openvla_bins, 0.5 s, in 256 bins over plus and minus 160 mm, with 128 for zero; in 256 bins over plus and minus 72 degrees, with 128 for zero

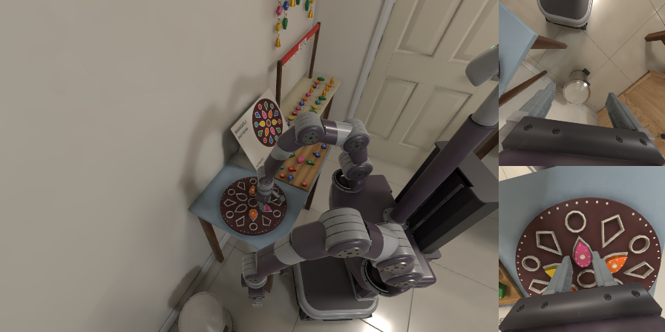R 74 182 1125, 4 65 76, -51 67 -54, 39. L 26 422 817, 5 65 76, 2 76 -65, 94. Base. Camera 1030, -5 -65 -76

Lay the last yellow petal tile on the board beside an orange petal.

154 63 158 129 143 146 116 128 128 128 128 128 128 255 128 128 128
